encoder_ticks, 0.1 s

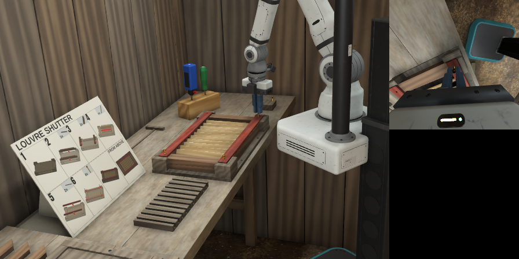R joints -12 24 137 0 19 88, 403 72 87, 0 0 -100, -97 -24 0, 8. Torso joints 529. Base. Camera -1087 1289 769, 79 -49 -36, -55 -83 -7
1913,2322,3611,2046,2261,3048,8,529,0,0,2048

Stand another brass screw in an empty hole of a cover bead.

1913,2337,3611,2046,2245,3048,0,529,0,0,2048
